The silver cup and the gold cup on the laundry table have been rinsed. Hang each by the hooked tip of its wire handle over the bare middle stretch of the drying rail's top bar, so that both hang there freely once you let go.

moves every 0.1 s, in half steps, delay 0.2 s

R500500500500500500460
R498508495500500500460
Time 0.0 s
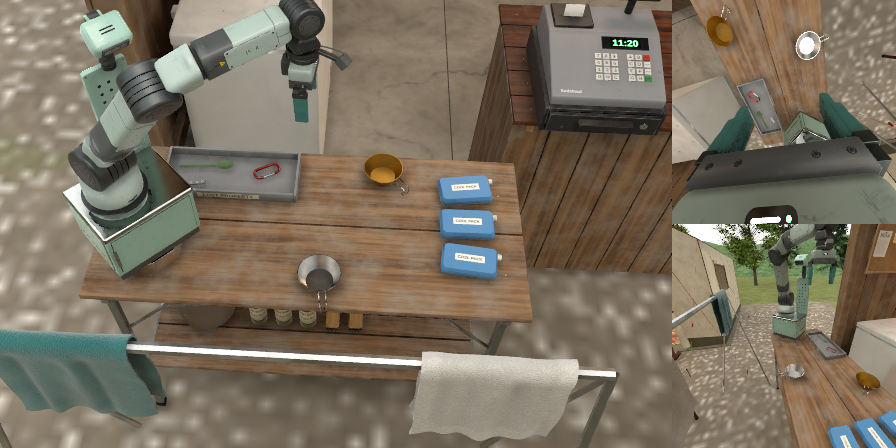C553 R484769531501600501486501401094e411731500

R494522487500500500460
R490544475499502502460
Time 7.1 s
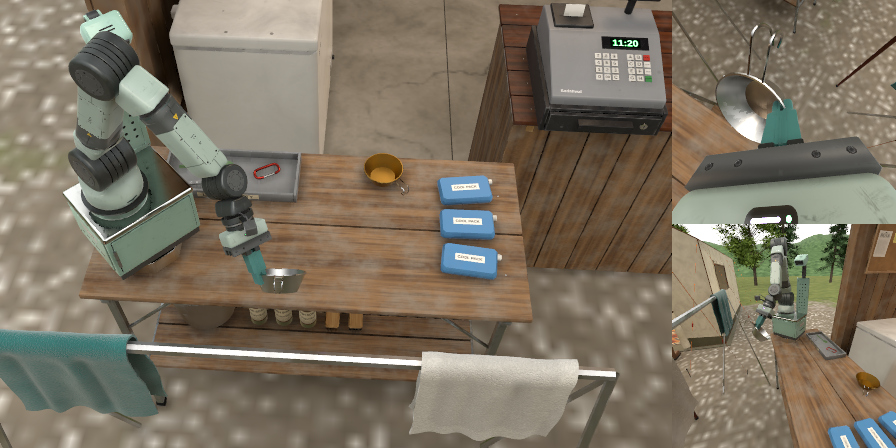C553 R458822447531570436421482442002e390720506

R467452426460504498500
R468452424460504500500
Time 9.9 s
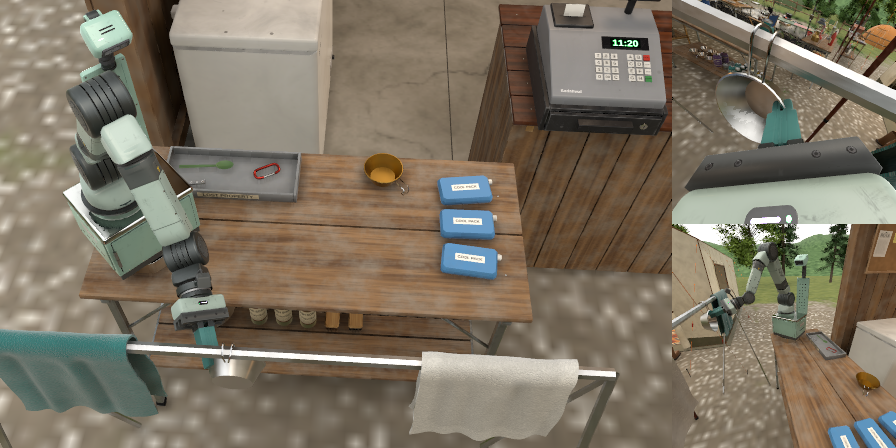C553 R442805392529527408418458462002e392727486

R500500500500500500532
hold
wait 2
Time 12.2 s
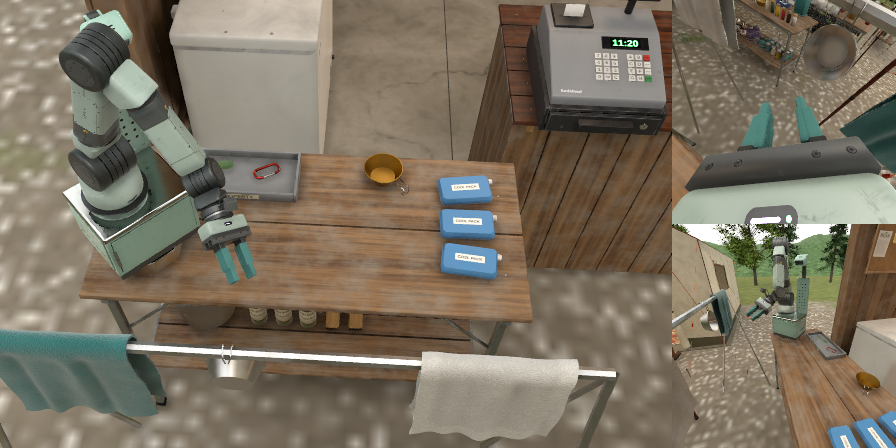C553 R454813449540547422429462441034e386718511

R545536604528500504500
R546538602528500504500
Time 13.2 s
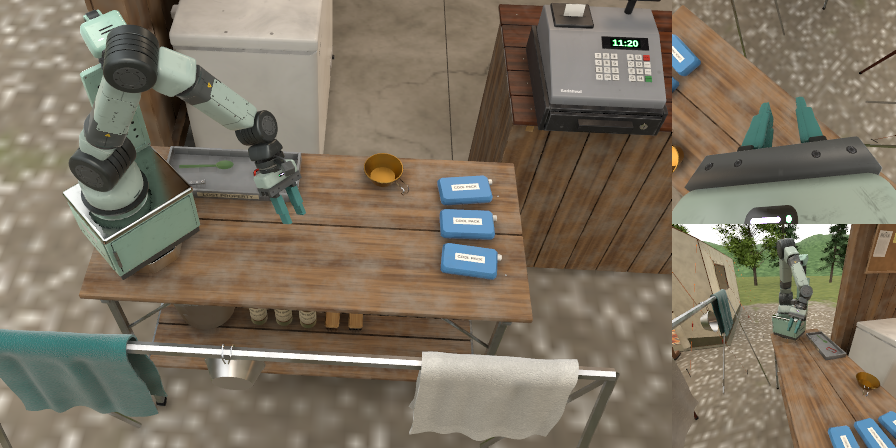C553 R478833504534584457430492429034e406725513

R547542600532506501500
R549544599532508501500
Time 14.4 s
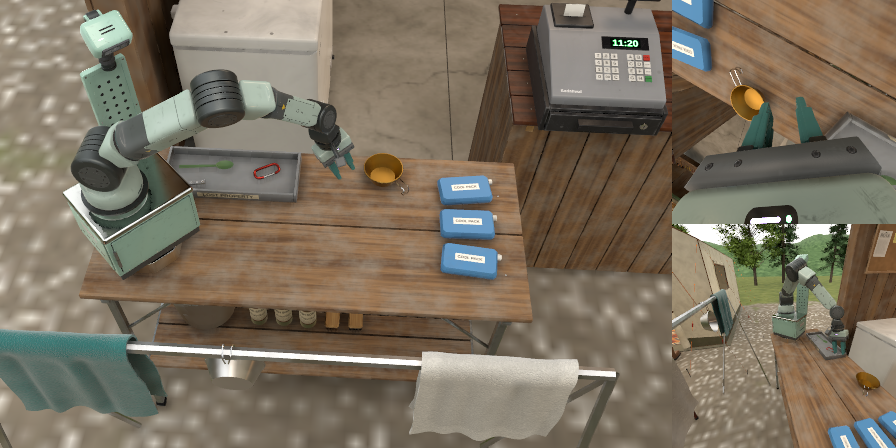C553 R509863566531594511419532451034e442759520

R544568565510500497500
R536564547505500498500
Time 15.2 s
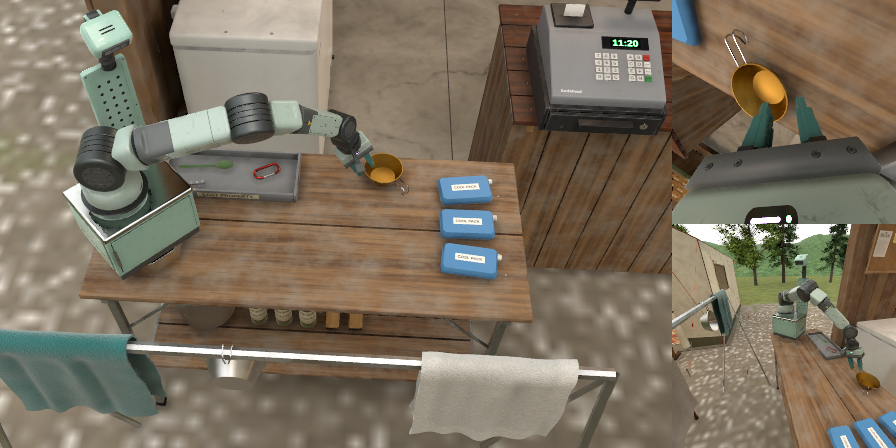C553 R521883584533593518419538455034e452780531

hold
R500502500
R508520503
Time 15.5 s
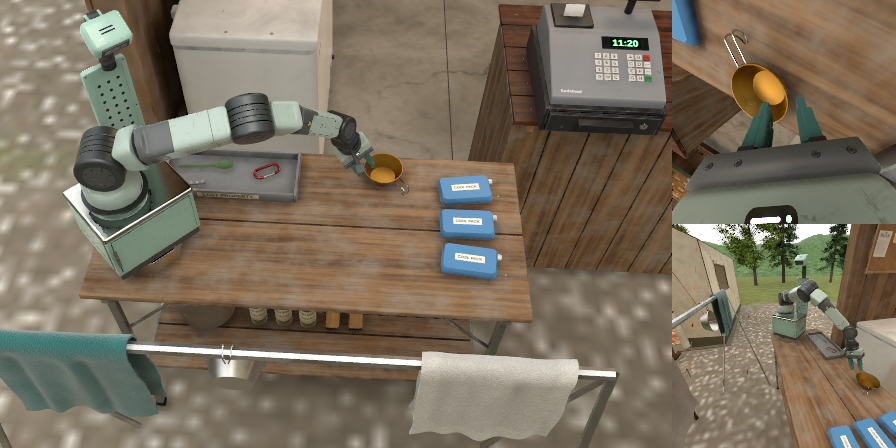C553 R521883584533592519419538455034e452780531

R514538507
R516548508
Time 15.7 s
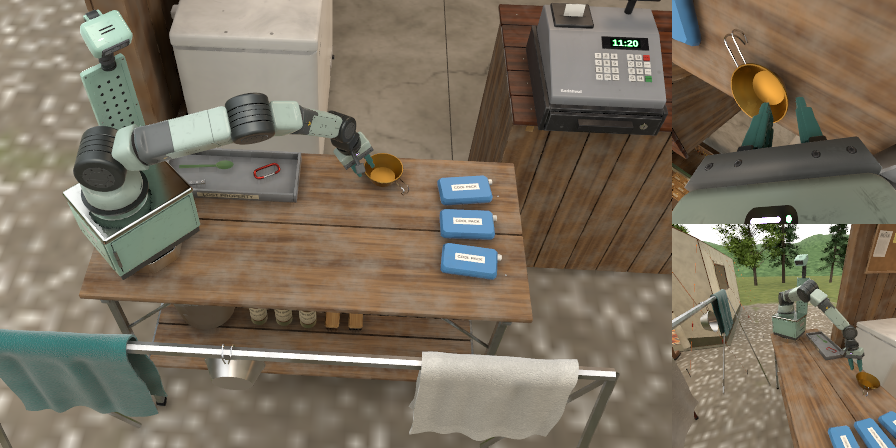C553 R522885584534592519419538455034e452782531

R516544508
R512538507
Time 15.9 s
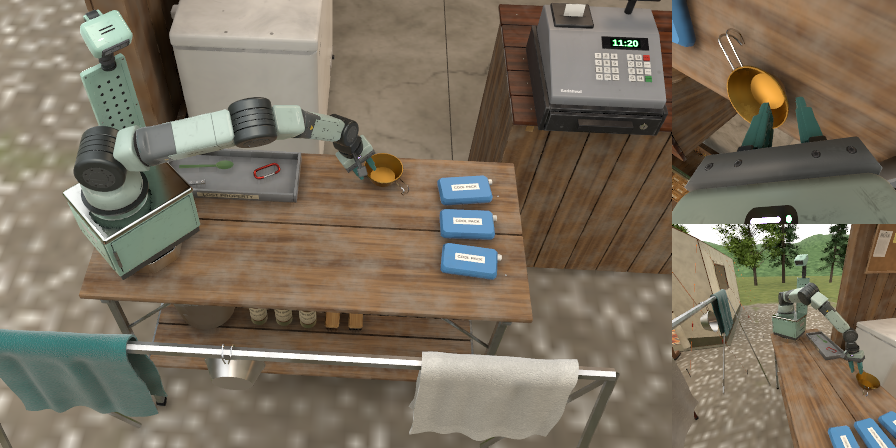C553 R524890585533592519419538455034e453787533

R511528506
R507514505
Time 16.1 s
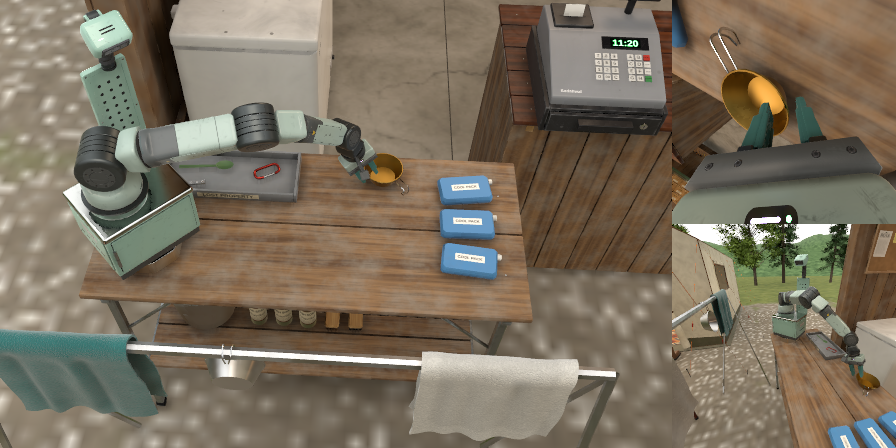C553 R525894586533592518419538455034e454792534

hold
R500500500
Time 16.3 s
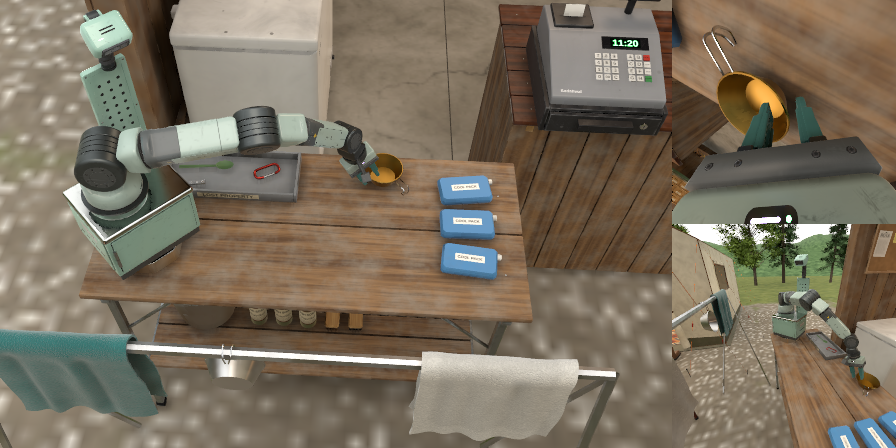C553 R526896586533592518419538455034e454793534

R500500500500500500466
hold
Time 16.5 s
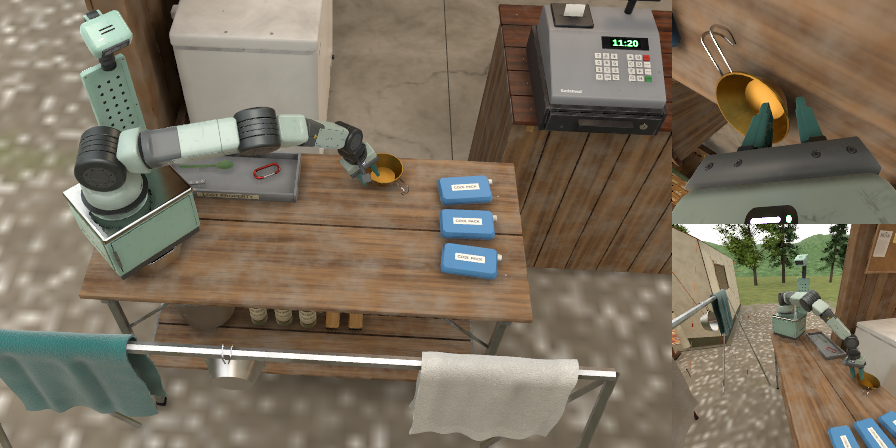C553 R526896587533592519419538455034e454794535

hold
hold
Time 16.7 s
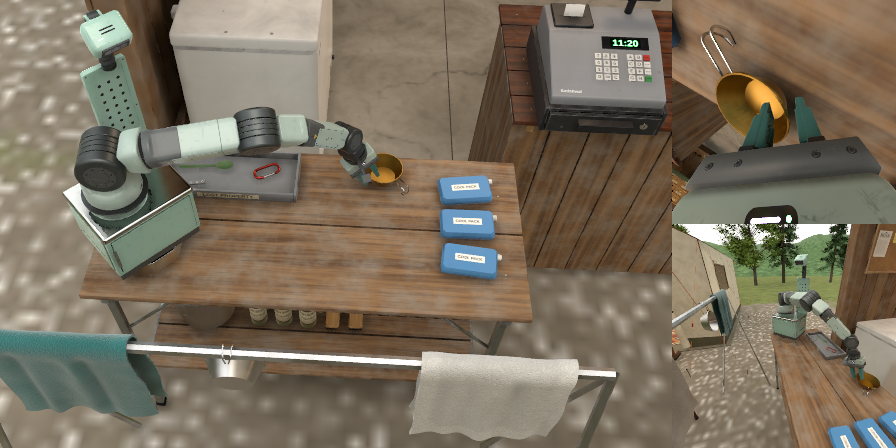C553 R526896587533592519419538455017e454794535

hold
hold
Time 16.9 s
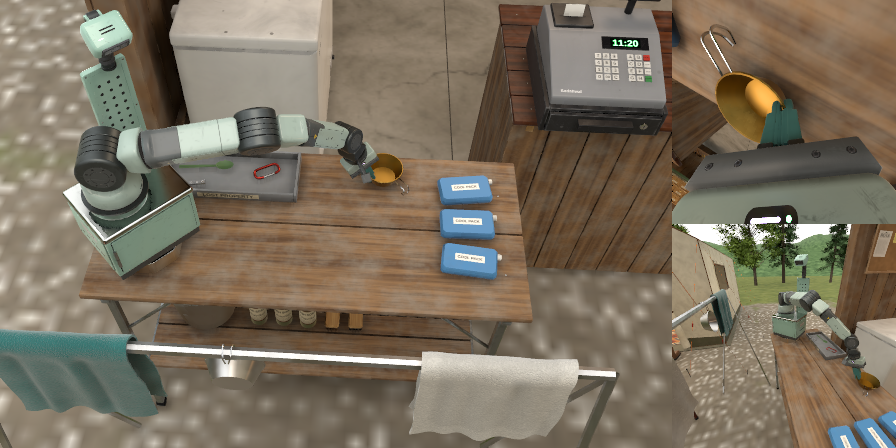C553 R526896587533592519419538455002e454794535

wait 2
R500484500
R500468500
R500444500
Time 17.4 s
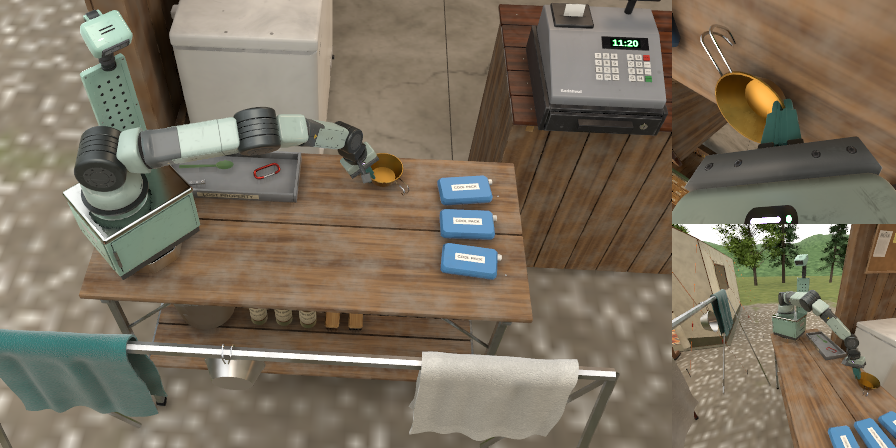C553 R526896587533592518419538455002e454793535

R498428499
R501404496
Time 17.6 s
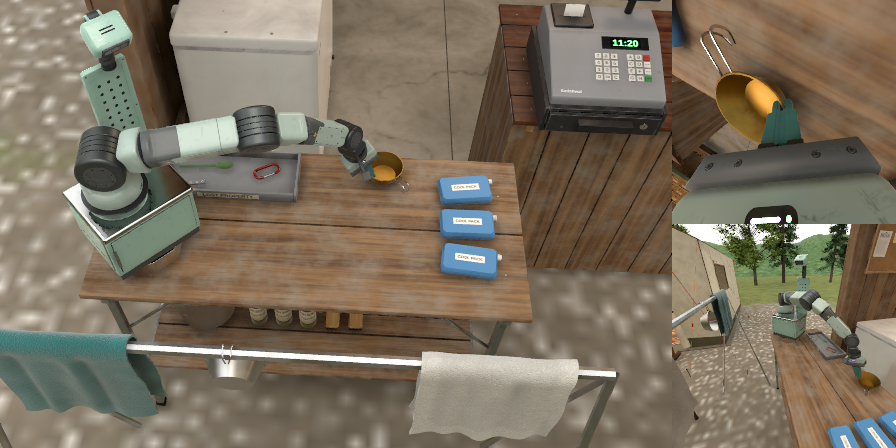C553 R526892587533592518419538455004e454790534

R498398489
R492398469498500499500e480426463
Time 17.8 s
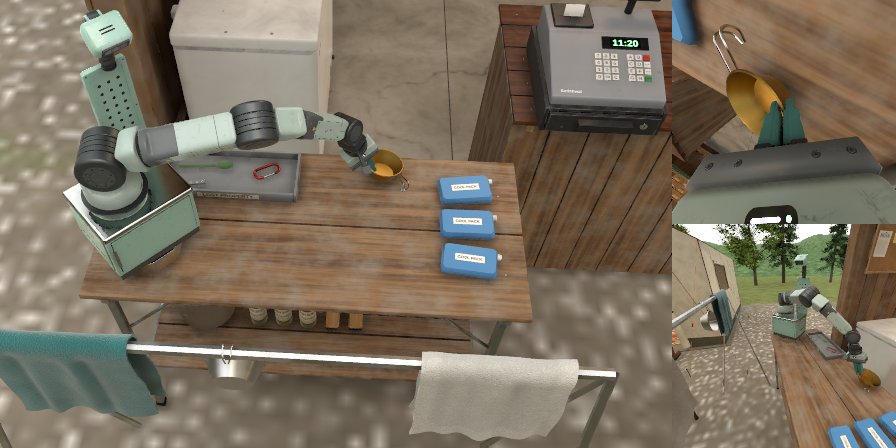C553 R526883587534592519419538455010e452783532

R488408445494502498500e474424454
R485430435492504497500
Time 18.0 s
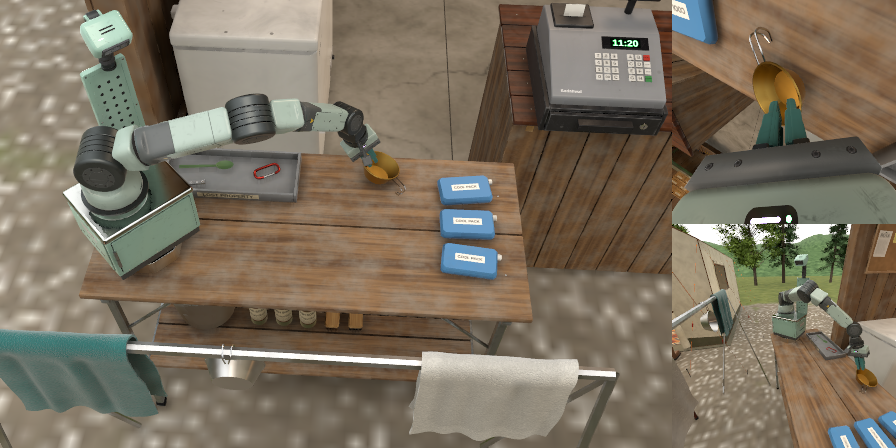C553 R526872585534592518419538455000e450775528

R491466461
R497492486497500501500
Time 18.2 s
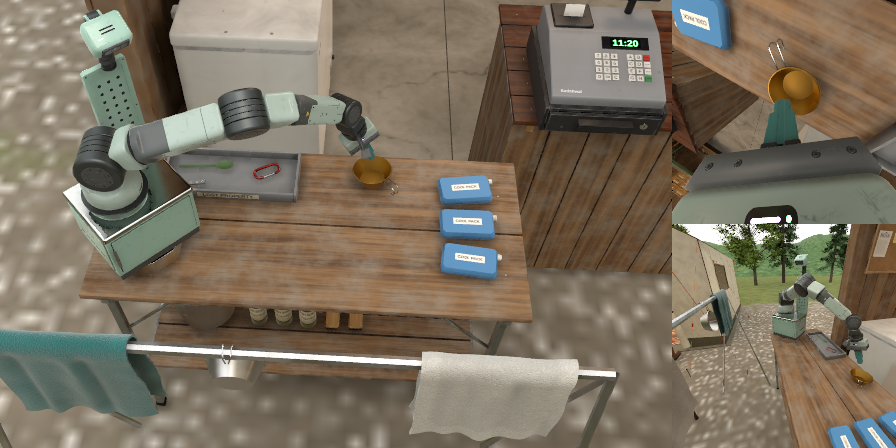C553 R525865580535592517419538455000e449771526

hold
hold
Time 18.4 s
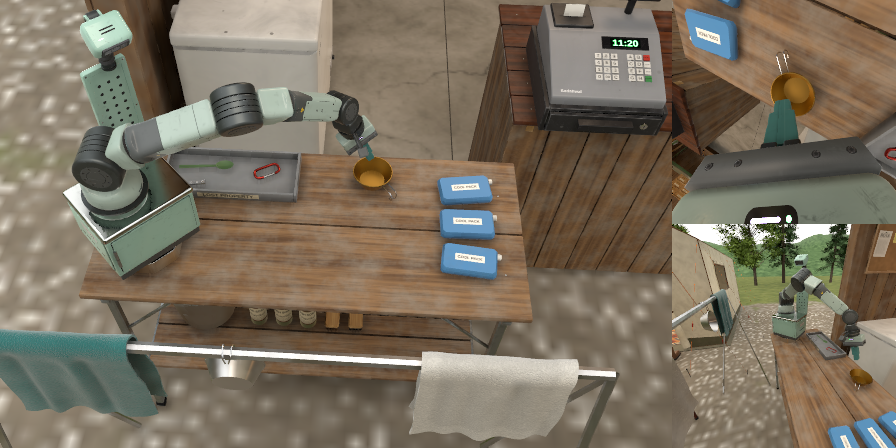C553 R523860575535592514419538455000e447766523

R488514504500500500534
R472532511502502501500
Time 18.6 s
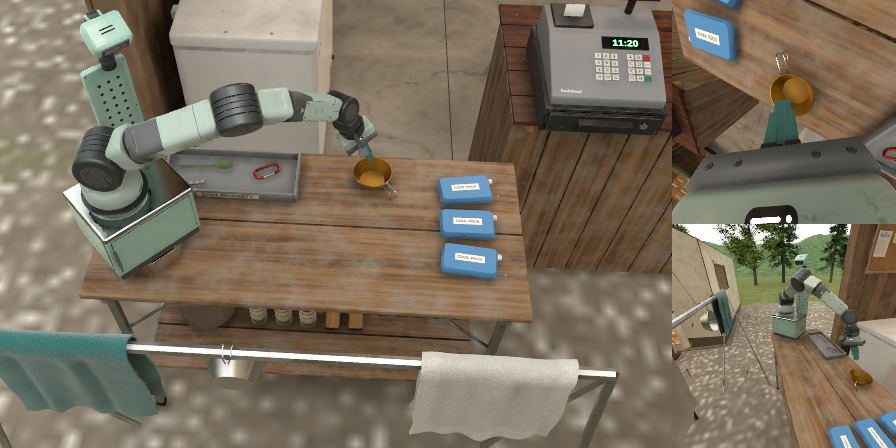C553 R523860575535593514419537455000e447766523

R462556518502504501500
R456576522504506501500
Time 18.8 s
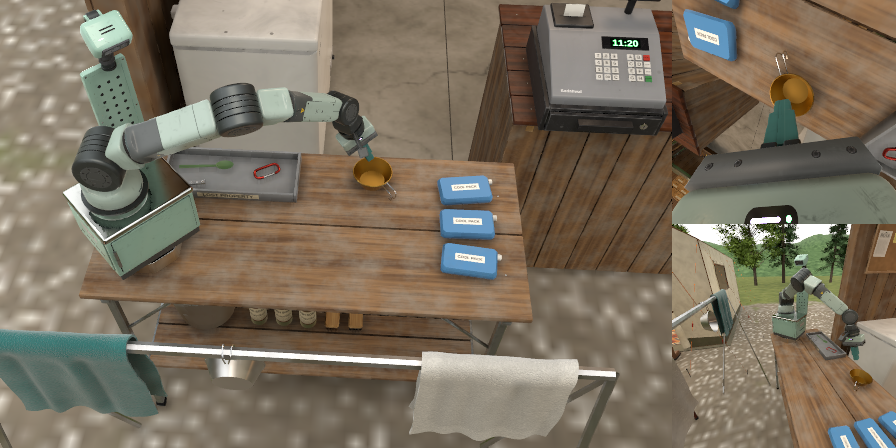C553 R522862576535593514419537455006e446766524

R464588523504506501500
R479588522504506501500
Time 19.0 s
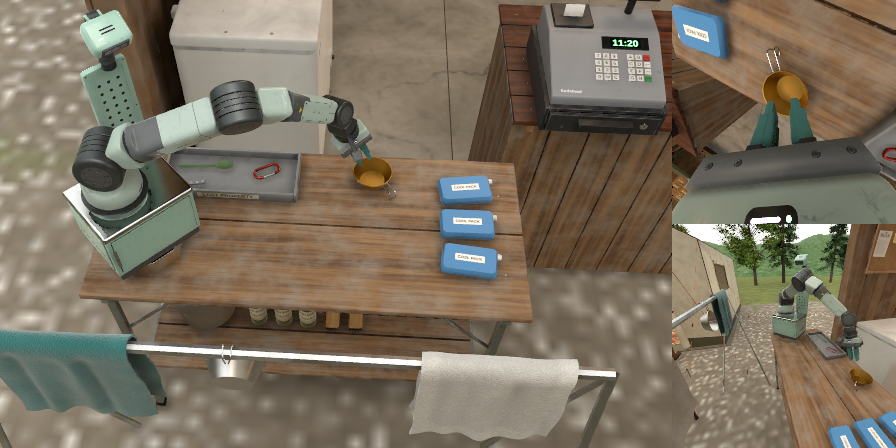C553 R517869578535593514418538457034e447767528

R495580519504504501500
R508566514
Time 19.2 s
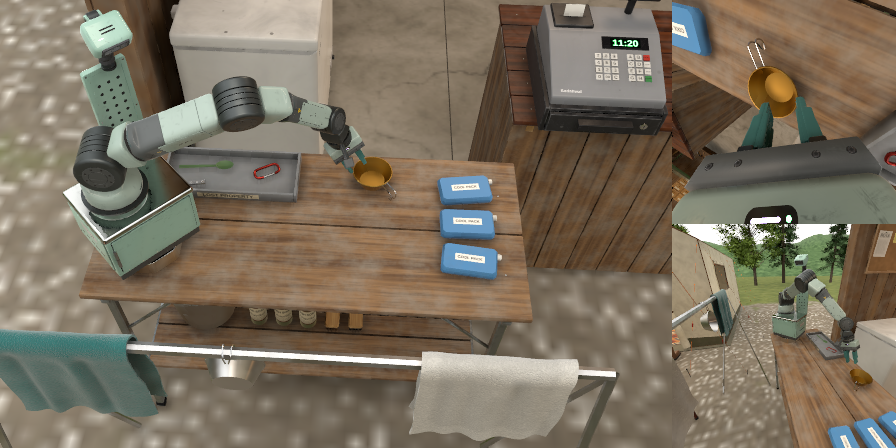C553 R514878580535593515417538459034e448771532

R516554510
R516542508
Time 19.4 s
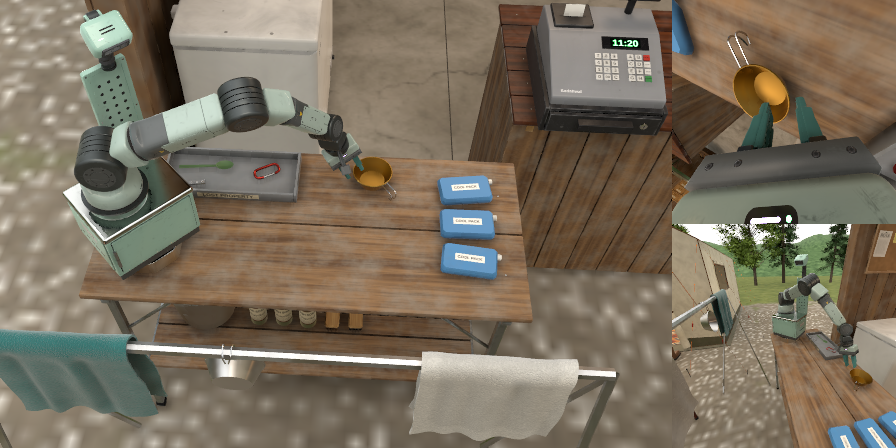C553 R514886582534593516416538461034e450776535

R513532505
R509526503
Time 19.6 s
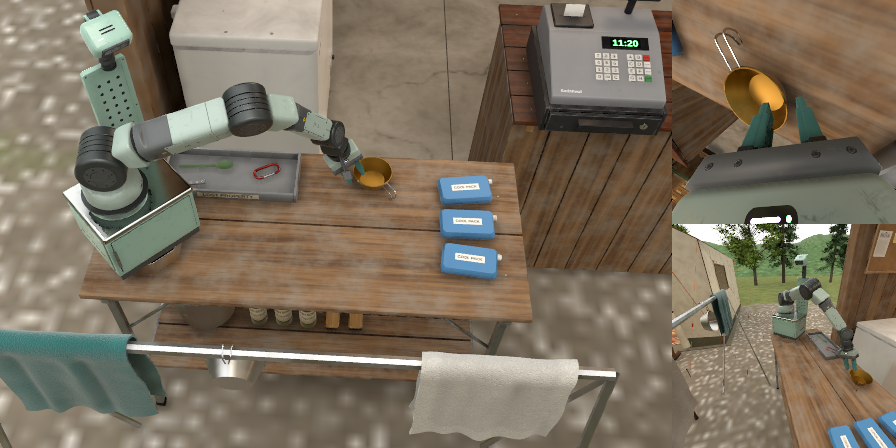C553 R516892583534593516416538461034e451781536

R506514502
R502504501
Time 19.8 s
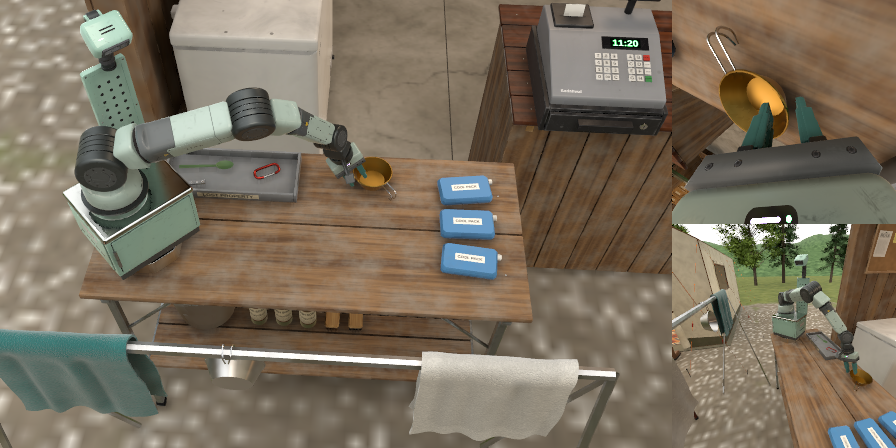C553 R517894583534593516416538461034e452783536

hold
R500500500500500500466
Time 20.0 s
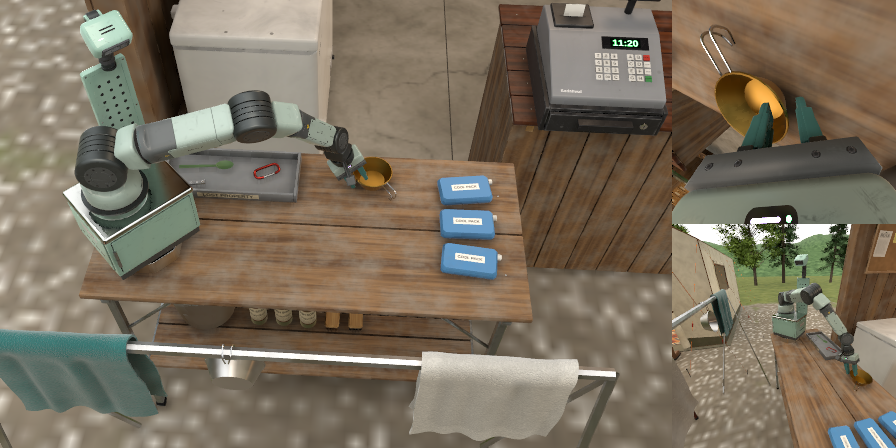C553 R517896583534593516416538461034e452785537

hold
hold
